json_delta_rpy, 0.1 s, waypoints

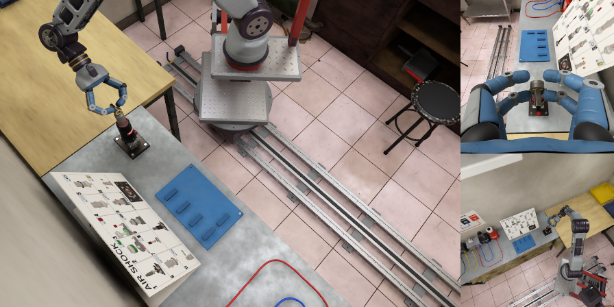R 623 -408 1028, 56 56 -61, 71 -71 0, 18, tips 18 -18 130, 18 16 130, -18 17 130, -18 -17 130. Base. Camera 1178 -112 1907, -43 5 -90, 0 100 6

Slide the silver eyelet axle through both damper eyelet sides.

{"arm": {"position": {"x": 0.1, "y": 0.4, "z": 0.1}, "rotation": {"roll": -0.1, "pitch": 0.1, "yaw": 0.1}, "grip": 0.17, "thumb": {"thumb_x": 0.0, "thumb_y": -0.8, "thumb_z": 0.2}, "index": {"index_x": 0.0, "index_y": 2.9, "index_z": 0.6}, "middle": {"middle_x": 0.0, "middle_y": 2.9, "middle_z": 0.6}, "ring": {"ring_x": 0.0, "ring_y": -3.0, "ring_z": 0.6}}, "base": {"forward": 0.4, "left": 0.4, "turn_left": 0.0}}
